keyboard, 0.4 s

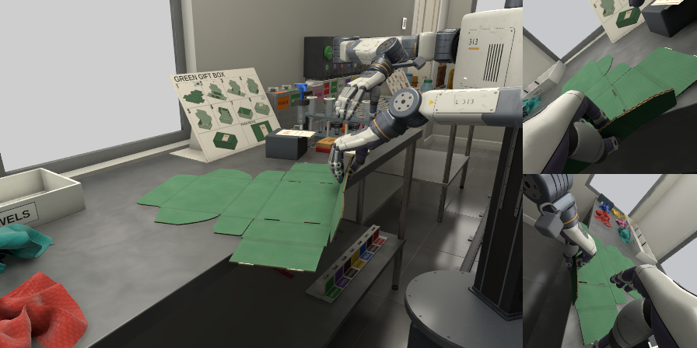R 269 195 1016, -19 97 -15, -76 -24 -60, 96, tips 15 -13 123, 21 106 124, 4 106 126, -13 106 122, -28 105 102. L 196 306 856, -15 99 7, 91 17 -37, 0, tips 15 -38 124, 19 -51 126, 5 -50 124, -13 -48 122, -28 -49 110. Base. Camera 348, -1 33 94, 100 2 0

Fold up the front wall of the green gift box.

R> d2 s7 q1 x1 L> d4 s8 q1 index 0 -1 0 B 0 1 -0.7
